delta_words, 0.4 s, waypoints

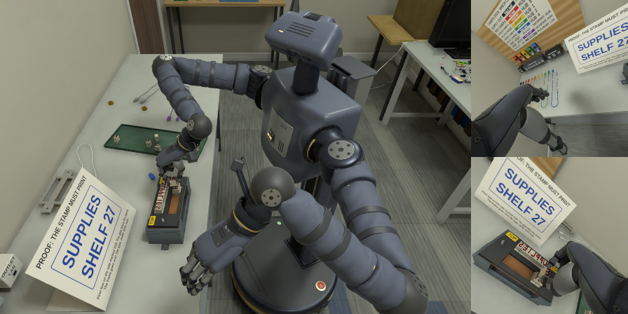R -208 730 696, 0 100 0, -100 0 -5, 7, tips 15 31 124, 16 61 126, 7 45 63, -10 42 56, -22 42 51. L -42 577 313, 0 100 0, 91 0 41, 96, tips 15 12 123, 21 -106 124, 4 -106 125, -12 -107 122, -28 -104 102. Base. Camera 1690, 0 67 74, 100 0 0

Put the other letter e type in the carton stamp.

R right 5 down 8 near 17 cw 3 close 7t503513496i502486496m500500500r500499500l500500501 L up 1 away 1 B500500500
